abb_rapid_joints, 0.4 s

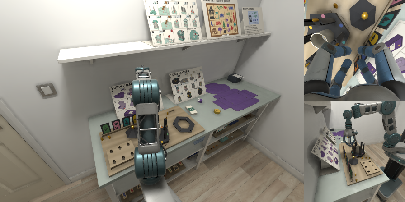R joints 19 14 20 86 1 73 -3, 558 -279 198, -1 0 -100, 86 -51 0, 28, tips 0 -23 157, 24 0 158, 0 24 157, -23 0 158. Torso joints 583. Base. Camera 7 107 752, 63 -52 -58, -64 -77 0
MoveAbsJ [18.8,14.3,20.4,86.4,0.8,73.4,-3.1], vmax, fine, tool0;
g_MoveTo 28.1;
Set_thumb [0.0,-23.3,156.9];
Set_index [23.8,0.0,157.8];
Set_middle [0.0,23.8,157.0];
Set_ring [-23.5,0.0,157.9];
Set_torso [583.3];
Set_base [0.0,0.0,0.0];

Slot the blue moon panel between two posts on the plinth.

MoveAbsJ [25.3,5.8,30.2,75.0,0.5,74.8,-40.3], vmax, fine, tool0;
Set_thumb [0.0,-23.6,156.9];
Set_index [23.7,0.0,157.8];
Set_middle [0.0,24.3,157.0];
Set_ring [-23.3,0.0,157.9];
Set_base [0.1,0.0,0.0];
